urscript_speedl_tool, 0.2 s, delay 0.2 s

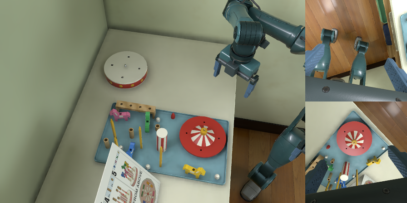R 248 758 608, 0 100 0, 70 0 -71, 110. L 443 810 333, 0 100 0, -70 0 71, 110. Base. Camera 1870, -1 82 58, 100 1 0

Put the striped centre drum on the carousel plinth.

speedl(in_tool([0.000, 0.000, 0.000, 0.00, 0.00, 0.00]), a=5) # right
rq_move(0) # right
speedl(in_tool([0.000, 0.000, 0.000, 0.00, 0.00, 0.00]), a=5) # left
rq_move(0) # left
set_base([-0.039, -0.157, 0.32])
